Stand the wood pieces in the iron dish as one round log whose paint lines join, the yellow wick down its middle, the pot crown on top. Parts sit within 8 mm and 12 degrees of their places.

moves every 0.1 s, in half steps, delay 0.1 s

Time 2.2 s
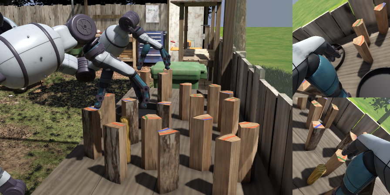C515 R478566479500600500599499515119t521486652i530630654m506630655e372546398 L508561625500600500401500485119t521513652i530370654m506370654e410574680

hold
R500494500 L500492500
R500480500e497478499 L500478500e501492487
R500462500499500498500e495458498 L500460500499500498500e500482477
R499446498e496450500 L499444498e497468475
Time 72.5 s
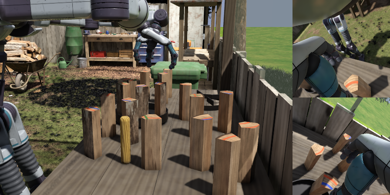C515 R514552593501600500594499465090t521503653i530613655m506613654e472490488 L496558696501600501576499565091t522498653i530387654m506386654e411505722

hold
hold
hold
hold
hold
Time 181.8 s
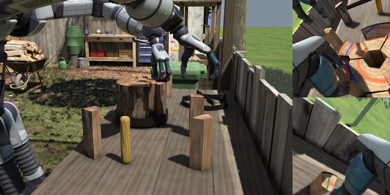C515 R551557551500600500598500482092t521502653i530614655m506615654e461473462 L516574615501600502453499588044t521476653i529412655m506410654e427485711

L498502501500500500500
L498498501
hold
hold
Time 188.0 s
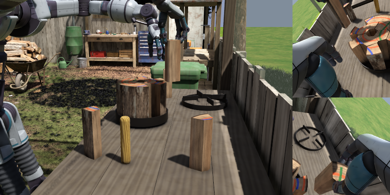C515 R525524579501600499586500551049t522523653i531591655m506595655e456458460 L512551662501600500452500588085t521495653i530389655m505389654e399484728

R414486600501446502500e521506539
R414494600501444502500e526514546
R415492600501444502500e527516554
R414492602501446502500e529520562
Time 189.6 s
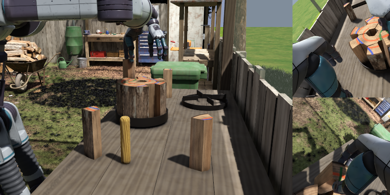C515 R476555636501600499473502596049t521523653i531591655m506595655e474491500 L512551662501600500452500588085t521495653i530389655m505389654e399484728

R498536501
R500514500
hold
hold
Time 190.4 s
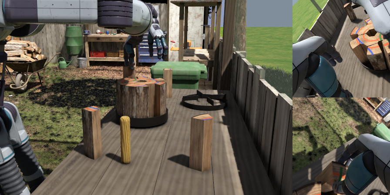C515 R476562636501600498472502596049t521523653i531591655m506595655e474496501 L512551662501600500452500588085t521495653i530389655m505389654e399484728

R507502485
R511502477497500499500
R510504471
R511504472
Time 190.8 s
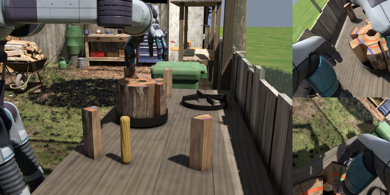C515 R478563632503600496471505596049t521523653i531591655m506595655e474495499 L512551663501600500452500588085t521495653i530389655m505389654e399484728

R509502478
R507502485e497496486
R504504492
R501510497
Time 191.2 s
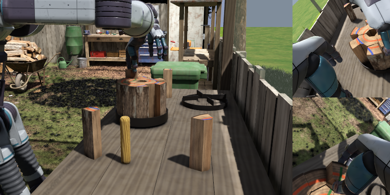C515 R480564627503600496471505596049t521523653i531591654m506595655e473496495 L512550662501600500452500588085t521495653i530389655m505389654e399484728

R499520498
R502522495503500501500
R504520492505500502500
R502514493505500502500
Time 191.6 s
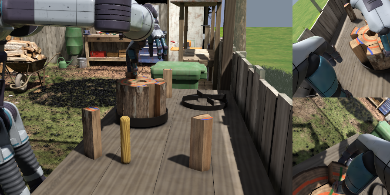C515 R480568627502600497471503596049t521523653i531591654m506595655e473499494 L512551663501600500452500588085t521495653i530389655m505389654e399484728

R501508497
hold
R498500501
hold
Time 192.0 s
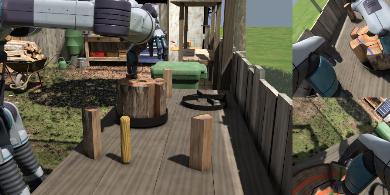C515 R480570626501600499471501596049t521523653i531591655m506595655e473502492 L512550662501600500452500588085t521495653i530389655m505389654e399484728

hold
Rt497505499i500502500m500509500
Rt495488499i500513500m500513500
Rt496485499i500513500m500513500
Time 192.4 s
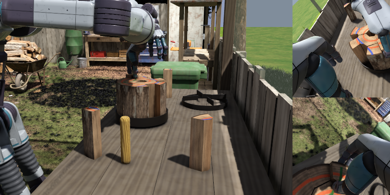C515 R480570626501600499471501596052t520524653i531594655m506599655e473502492 L512551662501600500452500588085t521495653i530389655m505389654e399484728

Ri500513499
R500504500t499499500i500501500m500498500
R500504500t500507501i499495500m500495500
Rt501509501m500495500
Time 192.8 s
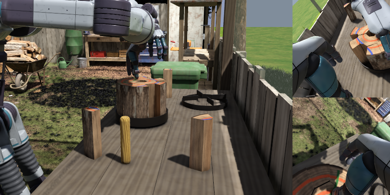C515 R480570626501600499471501596074t517512652i531605654m506606655e473502492 L512551662501600500452500588085t521495653i530389655m505389654e399484728

Rt501507500i499496500
Ri500498500
Rt500502500
hold
hold
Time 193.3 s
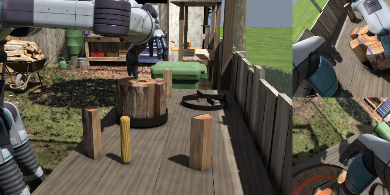C515 R480570626501600499471501596061t518520653i530599654m506603655e473502492 L512551662501600500452500588085t521495653i530389655m505389654e399484728

R500486500t504495500i500502500m500498500 Lt500502500i500498500m500499500
R501468497t504491500i500505500m500502500e500478496 Lt500503500m500498500
R509456479t503489500i500508500m500505500e499472479 Li500498500
R518454457t501488500i500510500m500509500e494476460 L499500496
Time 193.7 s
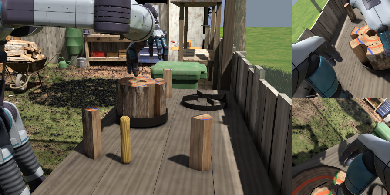C515 R481566626501600499471501596069t521514653i530603655m506604655e473500492 L512550662501600500452500588089t521497653i530387655m505387654e399484728

R532464424500498500500e487490437 L494502485
R544474400500496500500e478498418 L490500467
R550486383501496502500e474506414 L477502438
R552490381501494502500e471508417 L467502412
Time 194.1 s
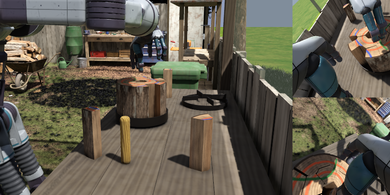C515 R488559609502600499469501595086t521505653i530611655m506611655e470497479 L510551658501600500452500588090t521497653i530387655m505387654e399484728

R552494381499492503500e471510423 L459504396500498500500
R552496382498492501500e470508430 L456504386498494501500
R552498382498492501500e469506435 L454506381498492501500
R552498382498492501500e470504441 L453502379500492500500
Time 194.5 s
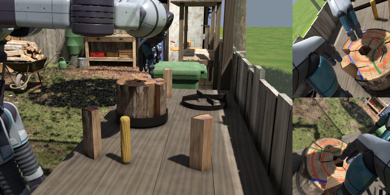C515 R499557583501600500464500593087t521504653i530611655m506611655e463499461 L502552634501600500450500586090t521497653i530387655m505387654e402482726

R552500381498492501500e470506447 L451506380500492500500
R553500380498492501500e472504453 L453504379497492499500
R553500380498492501500e474502458 L453504379498490501500
R552504382498492501500e479502465 L454506381498490501500
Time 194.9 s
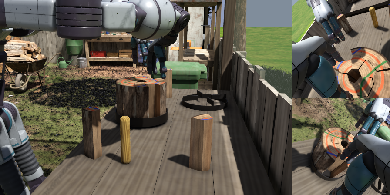C515 R511557557501600500459500591087t521504653i530611655m506611655e456500449 L491553608501600500444500583090t521497653i530387655m505387654e410476721

R554500382498492501500e481500471 L455504380498490501500
R554500382498492501500e483498477 L454504381498490501500
R552500382498492501500e487498483 L454506381500490500500
R552502382498492501500e491496488 L453506379500490500500
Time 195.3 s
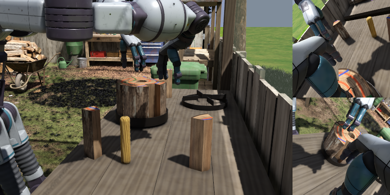C515 R522557532500600500453500588087t521504653i530611655m506611655e452501442 L481554582501600500438500579090t521497653i530387655m505387654e426470709

R553502380497494499500e495496493 L455504378497490499500
R554502382497494499500e500496500 L454504381497490499500
R552500382498494501500e507494508 L454504381500490500500
R551500385498494501500e512494515 L453506379500490500500
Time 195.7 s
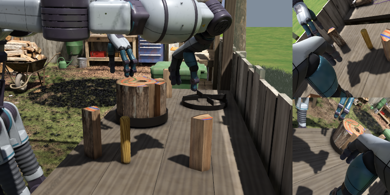C515 R533557506500600501449499586087t521504653i530611655m506611655e450501440 L471555555501600500433501574090t521497653i530387655m505387654e445469689

R549500392e516494520 L455506378497492499500
R544500405e517494523 L454504381497492499500
R531502433 L452504381500492500500
R518500461 L452504383500494500500
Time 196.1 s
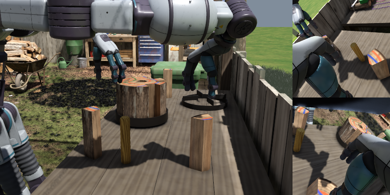C515 R543557484500600501447499585087t521504653i530611655m506611655e453500444 L461556529501600500428501569090t521497653i530387655m505387654e461470661

R508500482 L457504390e534514372
R504500494 L463504405e522508387
L472502431e511506419
L483502459e506506453
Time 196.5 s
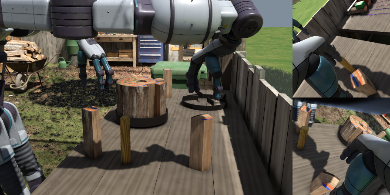C515 R545557480500600500447500585087t521504653i530611655m506611655e454500446 L452557506501600500426500568090t521497653i530387655m505387654e469473633

L494500483497498499500e501502480
Le500504496
hold
hold
